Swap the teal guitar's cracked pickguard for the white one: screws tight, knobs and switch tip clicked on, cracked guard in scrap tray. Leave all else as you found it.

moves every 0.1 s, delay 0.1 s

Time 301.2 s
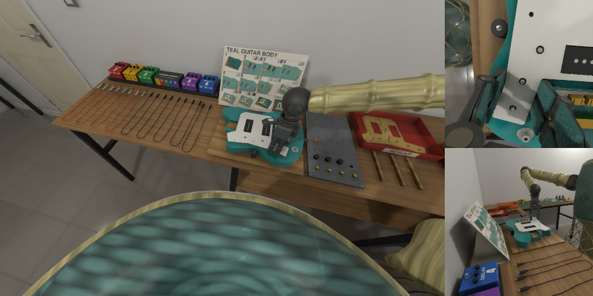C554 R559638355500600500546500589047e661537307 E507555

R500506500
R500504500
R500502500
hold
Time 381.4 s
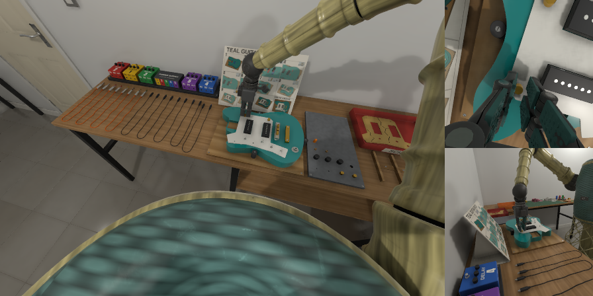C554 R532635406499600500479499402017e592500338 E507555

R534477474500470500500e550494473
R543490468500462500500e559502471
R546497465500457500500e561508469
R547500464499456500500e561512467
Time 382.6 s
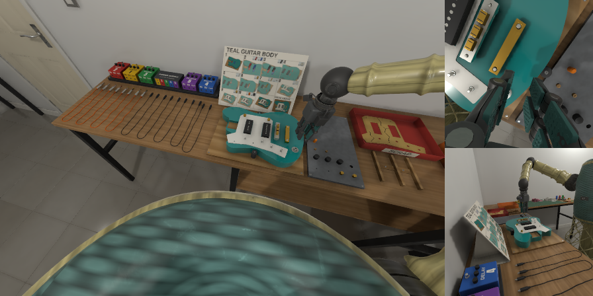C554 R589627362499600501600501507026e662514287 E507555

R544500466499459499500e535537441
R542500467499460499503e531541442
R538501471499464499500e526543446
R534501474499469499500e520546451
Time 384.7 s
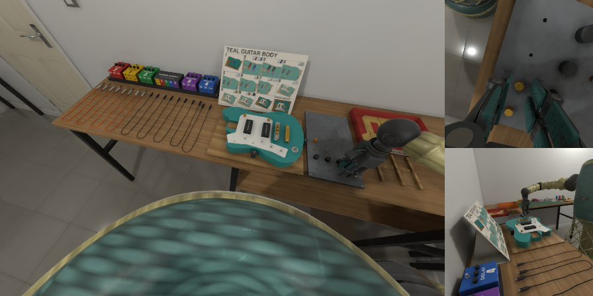C554 R629648331499600499519501598024e687580226 E507555

R499510500
R499507500
R499503500501500500478
hold
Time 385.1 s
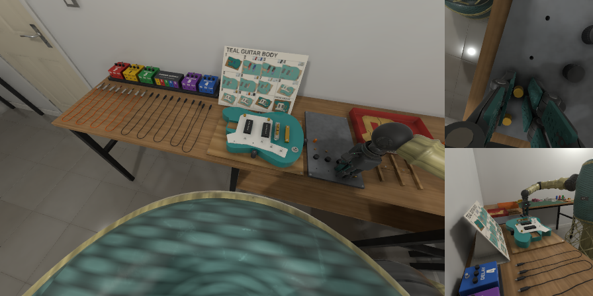C554 R629652331499600499519501598018e687578227 E507555

hold
hold
R499498501
R499493501
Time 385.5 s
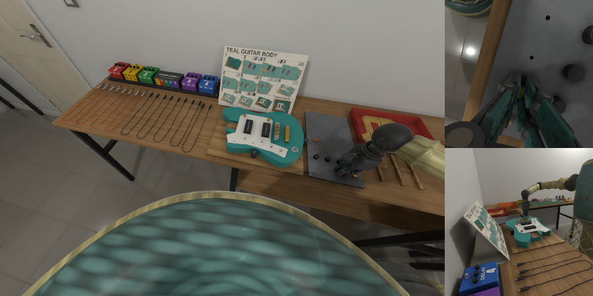C554 R629652331500600500519500598008e687579227 E507555

R498485501500499500500
R498472500
R496461501500497500500
R487458503500491500500
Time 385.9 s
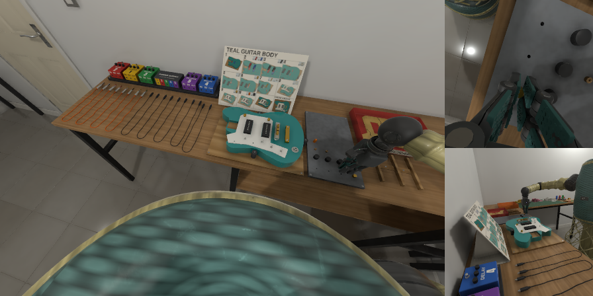C554 R629643331499600500518500598008e687580226 E507555

R477461506499483500500
R467473510499475500500
R459484513500470500500
R454491513500466500500
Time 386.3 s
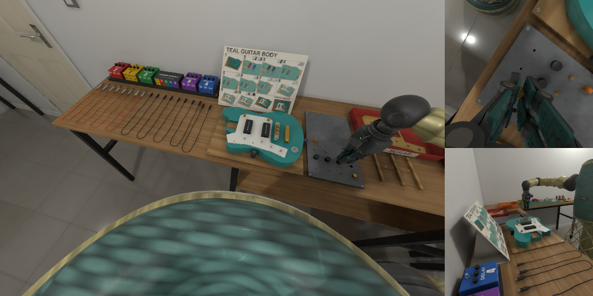C554 R617629334500600500488500599008e687564235 E507555

R452496514500464501500
R450499515500462501500e481451555
R447501516500459501500
R444501517500457501500
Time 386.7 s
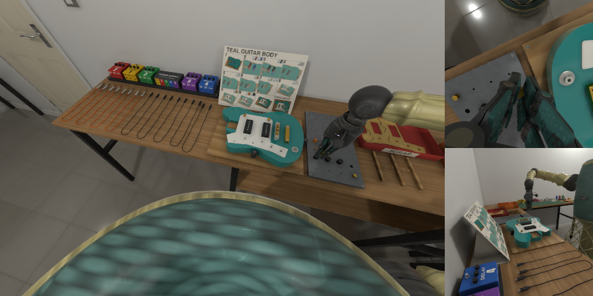C554 R597627341501600499437501578008e681537258 E507555

R442500517500456502500e468468562
R441500517500456502500e467477560
R443500517500456501500e465483558
R443500517500456501500e463488556
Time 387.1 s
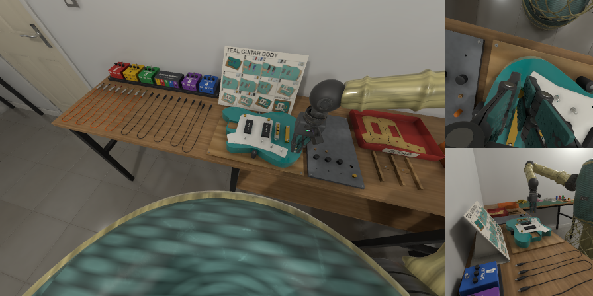C554 R572627348501600499402501522008e666521286 E507555

R443500517500456502500e462491552
R443500517500457502500e461495550
R444500517501457501500e460498547
R445501516501457501500e459502545
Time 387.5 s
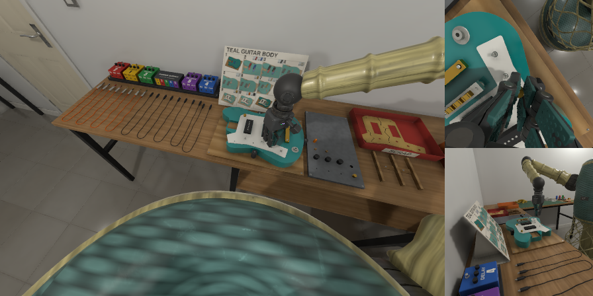C554 R547627355500600499410500457008e648517310 E507555

R447503516500460501500e461506541
R453507514500464501500e464509536
R464513511500472501500e471512530
R476515508500481501500e480512522
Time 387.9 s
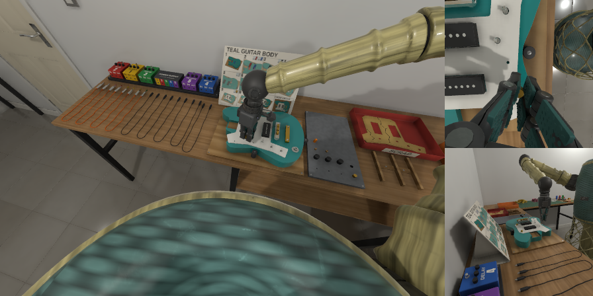C554 R526629361500600499447500415008e630518329 E507555

R489510504501491501500e491507510
R497504501e499504502
R499500499
hold
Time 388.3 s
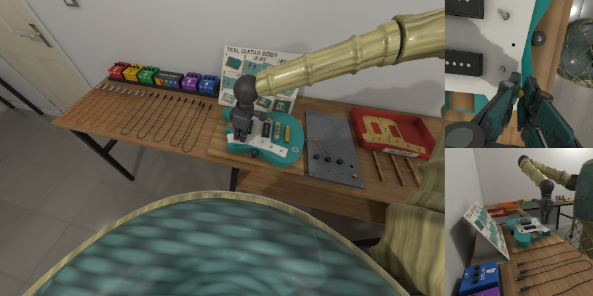C554 R521633363499600500458500409008e625521335 E507555

R500500501
hold
R498501501
R491504504
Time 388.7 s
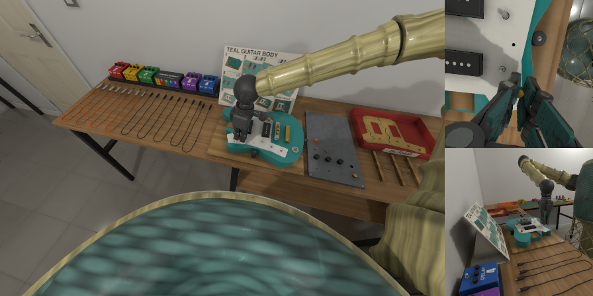C554 R521633363499600500458500409008e625521335 E507555

R486507506
R487509506
R492509504
R497507501
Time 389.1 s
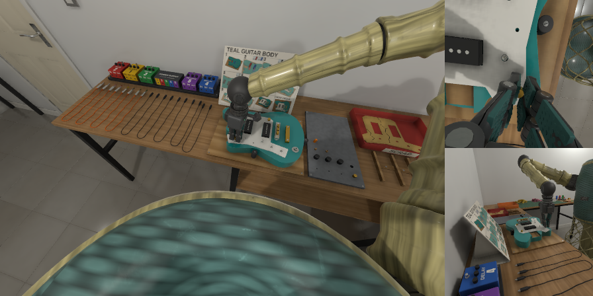C554 R516636365500600500458500409008e620522338 E507555

R499504500
R499503500
R500503500
R500502500
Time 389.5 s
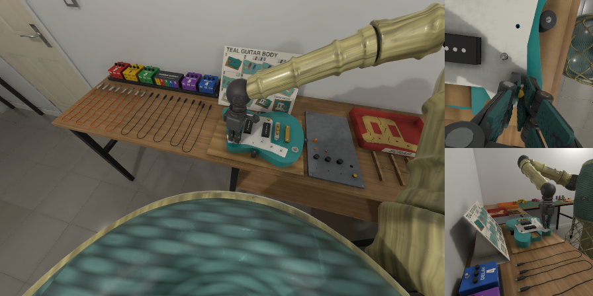C554 R515638366500600500458500409008e618523340 E507555

R499500500500499500500
R500500500
R500500500500500500500
R500501500500508500500e501502501
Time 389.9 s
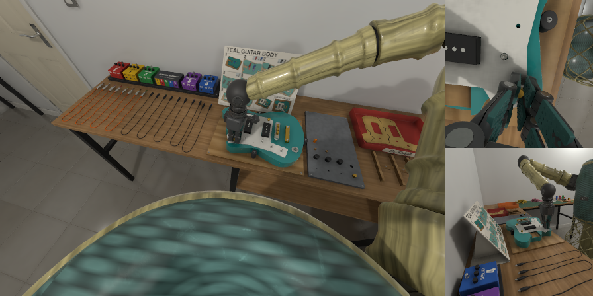C554 R516638366500600500459500409008e618523340 E507555

R500502500500528500500
R500503500500544500500e494492500
R500502500500549500500
R500502501500550500500e492489499
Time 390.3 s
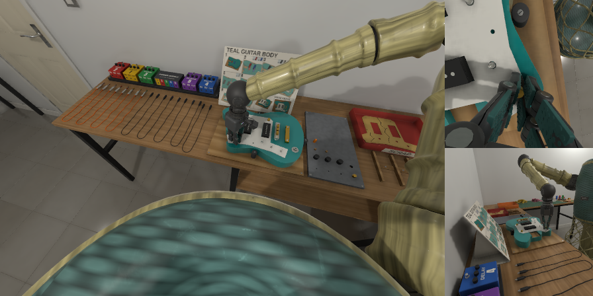C554 R516639366500600500422499438008e617522340 E507555

R500502500500550500500
R500502500500550500500e491488498
R500501500500551500500
R500501500500552500500e488486498
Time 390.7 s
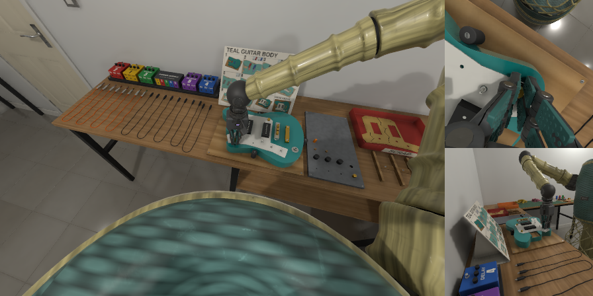C554 R516639366499600500401499510008e614516339 E507555

R500501500500552499500e487486498
R500501500500552500500
R500502500500552500500e484483497
R500501500500553499500
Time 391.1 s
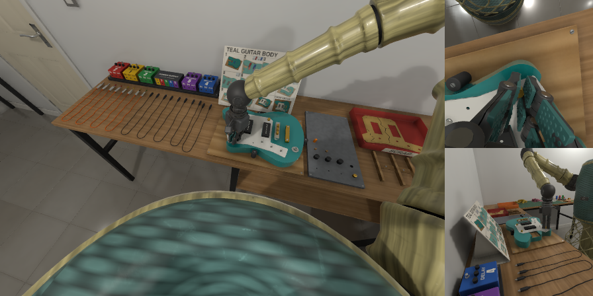C554 R516639366499600500438499578008e608509338 E507555

R500501500500553500500e481481496
R500501500500553500500
R500502500500554500500e476480496
R500502500500555499500
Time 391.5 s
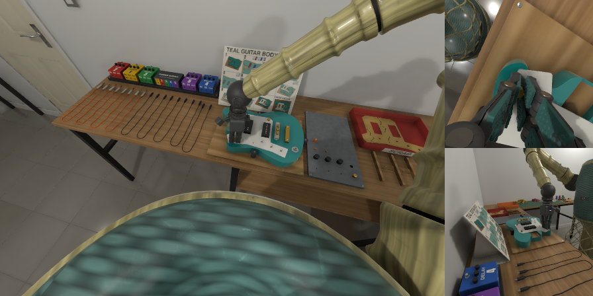C554 R515639366499600500514500599008e600501336 E507555

R500501500499555500500
R500502500500556500500e468478492
R500502500500556499500
R500502500500557499500
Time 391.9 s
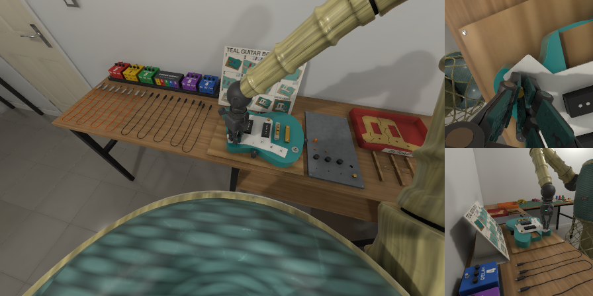C554 R516639366499600500584501554008e588491332 E507555

R500502500500558499500e456477488
R501501500500558499500
R501502500500558500500
R501502500499558499500
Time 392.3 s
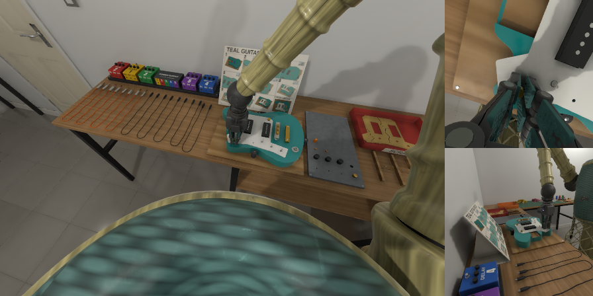C554 R516639366499600500595501470008e570481327 E507555

R501501500499558499500e457488489
R501501499500557499500
R501501499500557499500e459493489
R501501500500543499500
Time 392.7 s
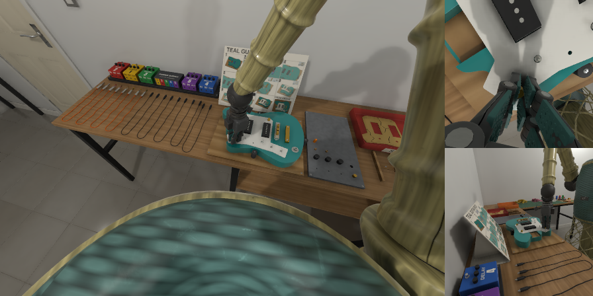C554 R516639366499600500537500407008e551475322 E507555

R501501500500519499500
hold
hold
R501501500500499499511
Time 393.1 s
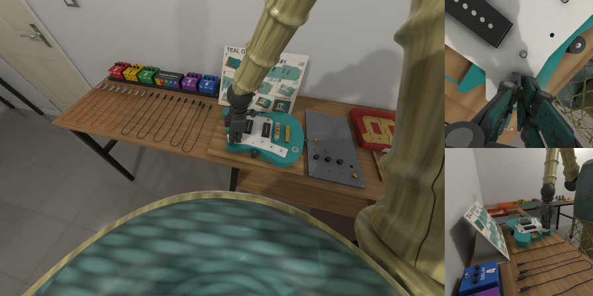C554 R516639366499600500509500400008e544474319 E507555

R500500500500495499500
R500500500500475500500
R500500500499453500500e532506510
R501500500500444500500
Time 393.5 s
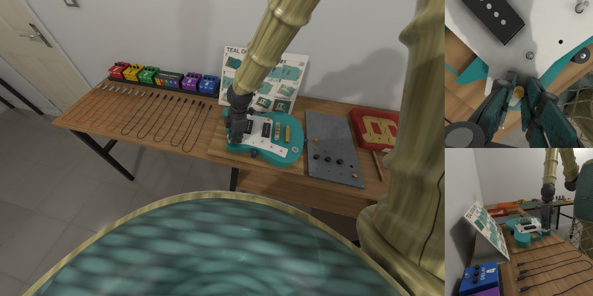C554 R516639366499600500535500406019e547474320 E507555

R500500500500442500500e541510512
R498500499500442500500
R499500501500443500500e544516514
R500500500500443500500
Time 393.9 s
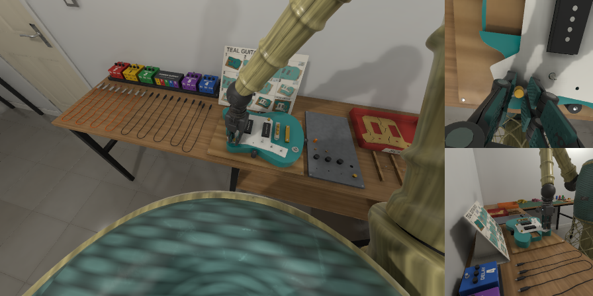C554 R516639366500600500595500468019e564479326 E507555

R501500500500443500500e545522513
R500500500500443500500
R499500500500443500500e540525511
R499500500500444500500
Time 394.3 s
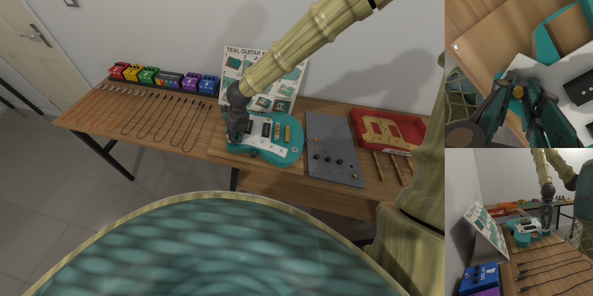C554 R516639366500600500585500553019e583488331 E507555

R500500499500445500500e533525509
R500500499500445500500
R500500500500445500500e526523507
R499500500500446500500
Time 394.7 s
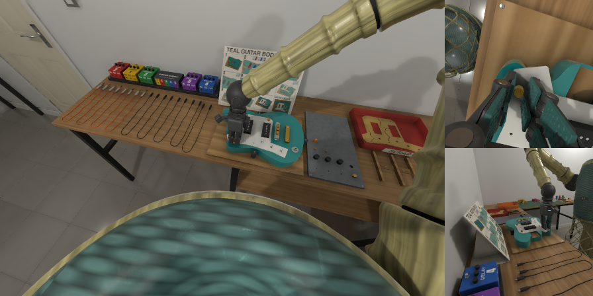C554 R516639366500600500516500599019e598499335 E507555

R499501500500448500500e520521505
R500500500500448500500
R500500500500448500500e517519504
R500500500500448500500
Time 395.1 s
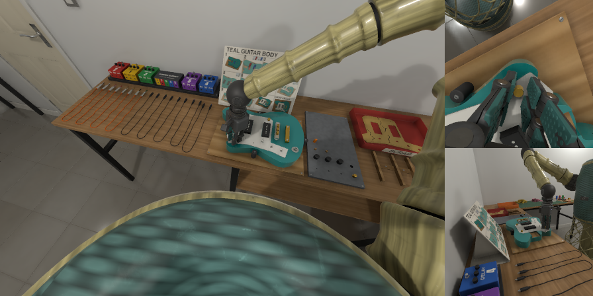C554 R516639366500600500439500580019e607508337 E507555

R499500499500447500500e513518503
R499500499500447500500
R500500500500449500500e511516503
R500500500500450500500
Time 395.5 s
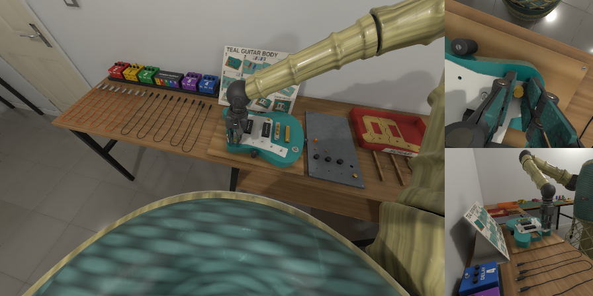C554 R516639366499600500401499511019e613515339 E507555

R500501500500450500500e510514502
R499501500500450500500e509515502
R499500500500450500500e507513502
R500499500500450499500e507512502
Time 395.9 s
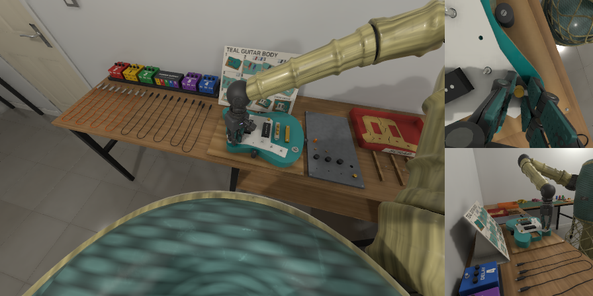C554 R515639366499600500421499439019e617522340 E507555

R500500499500459500481
R500500500500479500500
R499500500500503500500
R500500501500528500500e495495500
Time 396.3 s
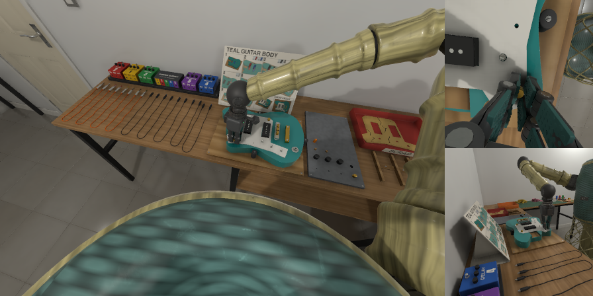C554 R516639365500600500456499410008e619525340 E507555

R500499501500545500500
R500499500500550500500e493488498
R500499500500551500500
R500499500500551500500e491487498
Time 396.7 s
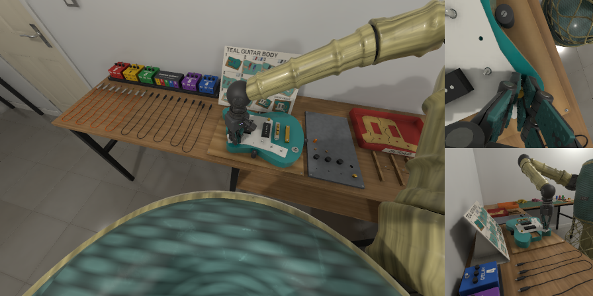C554 R516639365499600499410499456008e617522340 E507555

R500499500500550500500e491488498
R500499501500551500500e490487498
R500499501500552499500
R500499501500552499500e487485498
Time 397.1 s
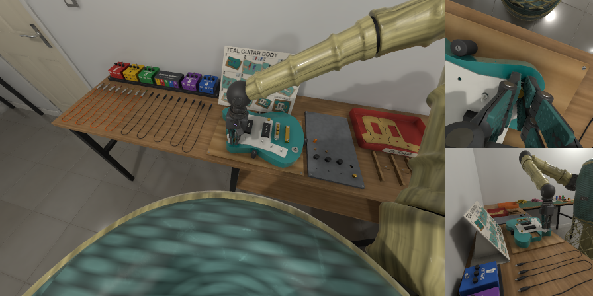C554 R516640366499600500405499532007e613516339 E507555

R500499501500552500500
R500499500500553500500e485482496
R500499500500553499500
R500499500500552499500e482481496
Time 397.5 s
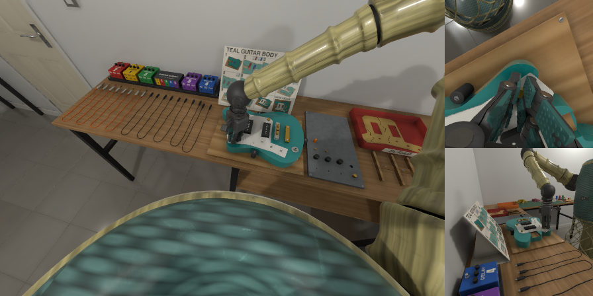C554 R516639366499600500457500590007e607509338 E507555

R500499500500552499500
R500499500500552500500e478479494
R500499500500553500500
R500499501500554499500e472477493
